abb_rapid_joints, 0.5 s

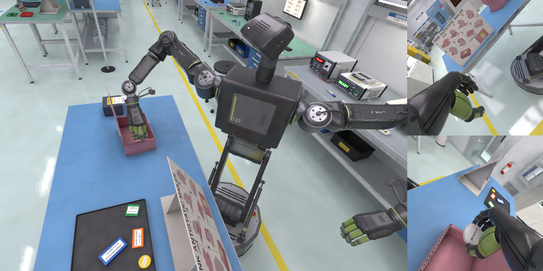R joints 63 124 -96 113 139 -49 -92, 189 -477 129, 1 1 -100, 64 77 1, 50, tips 15 16 124, 21 80 126, 3 81 125, -12 75 122, -28 90 109. L joints 51 113 -76 108 140 -56 -89, 261 464 160, 2 0 -100, -48 88 -1, 40, tips 15 -19 125, 21 -74 125, 4 -75 125, -12 -75 121, -28 -77 109. Torso joints 449. Base. Camera 787 94 855, -68 -28 -67, -44 90 8
T_ROB_R: MoveAbsJ [63.1,124.0,-96.3,112.9,139.4,-48.9,-91.5], vmax, fine, tool0;
T_ROB_R: g_MoveTo 50.0;
T_ROB_R: Set_thumb [15.2,15.5,124.1];
T_ROB_R: Set_index [21.0,79.8,125.6];
T_ROB_R: Set_middle [3.4,81.2,125.3];
T_ROB_R: Set_ring [-12.0,74.6,121.8];
T_ROB_R: Set_little [-27.7,90.0,109.0];
T_ROB_L: MoveAbsJ [51.5,113.2,-76.2,107.6,140.0,-55.7,-88.9], vmax, fine, tool0;
T_ROB_L: g_MoveTo 40.5;
T_ROB_L: Set_thumb [15.1,-19.0,124.6];
T_ROB_L: Set_index [21.1,-74.3,125.1];
T_ROB_L: Set_middle [4.2,-74.7,125.3];
T_ROB_L: Set_ring [-12.4,-75.1,121.5];
T_ROB_L: Set_little [-27.6,-76.9,109.1];
Set_torso [448.6];
Set_base [0.0,0.0,0.0];

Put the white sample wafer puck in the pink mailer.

T_ROB_R: MoveAbsJ [69.8,125.9,-103.7,91.1,144.1,-66.7,-108.9], vmax, fine, tool0;
T_ROB_R: g_MoveTo 35.3;
T_ROB_R: Set_thumb [16.1,32.0,121.3];
T_ROB_R: Set_index [21.2,69.3,123.6];
T_ROB_R: Set_middle [3.8,74.8,124.3];
T_ROB_R: Set_ring [-12.0,74.5,121.8];
T_ROB_R: Set_little [-27.6,90.1,109.0];
T_ROB_L: MoveAbsJ [51.4,113.2,-76.2,107.7,140.0,-55.7,-88.8], vmax, fine, tool0;
T_ROB_L: g_MoveTo 40.2;
T_ROB_L: Set_thumb [15.4,-19.3,124.9];
T_ROB_L: Set_index [21.3,-73.5,125.6];
T_ROB_L: Set_ring [-12.4,-74.9,121.5];
T_ROB_L: Set_little [-27.1,-77.3,109.1];
